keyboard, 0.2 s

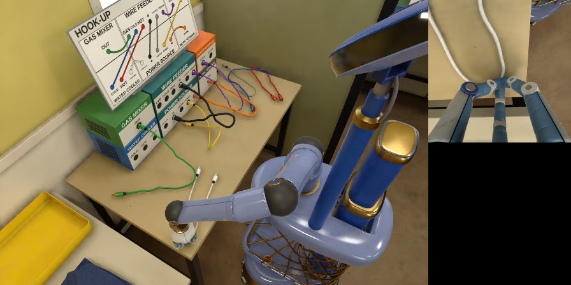R -151 1096 448, -1 100 5, 40 6 -91, 0, tips 0 -4 144, 7 5 146, -7 5 146. Base. Camera 1911, -3 76 64, 100 4 0

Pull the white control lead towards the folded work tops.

> a1 s1 middle 1 -2 -1
